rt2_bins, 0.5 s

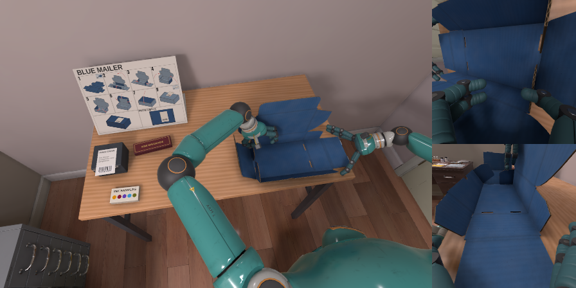R 510 -205 35, 14 89 -43, 99 -10 11, 126, tips 0 -102 126, 12 102 129, -12 99 133. L 561 76 85, -1 -45 -90, 3 89 -45, 52, tips 0 35 131, 12 -35 134, -12 -34 134. Base. Camera 103 294 880, 52 -3 -85, -14 -99 -5

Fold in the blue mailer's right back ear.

0 112 162 124 128 132 141 0 128 128 128 128 128 128 128 128 128 128 128 128 128 128 128 126 128 128 129 128 128 128 128 128 128 128 128 128
